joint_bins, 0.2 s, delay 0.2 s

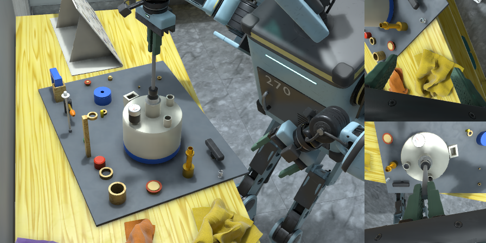R joints 151 55 -95 110 -61 106 61, 404 -276 1193, 1 0 -100, -7 -100 0, 9. L joints 111 58 -78 143 89 -66 106, 343 112 1031, 16 -50 -85, -27 81 -53, 90. Torso joints 435. Base. Camera 1127 541 1911, -54 -52 -67, -73 68 6

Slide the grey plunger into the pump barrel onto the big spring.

126 129 127 130 126 126 128 1 128 128 128 128 128 128 128 209 128 128 128 128
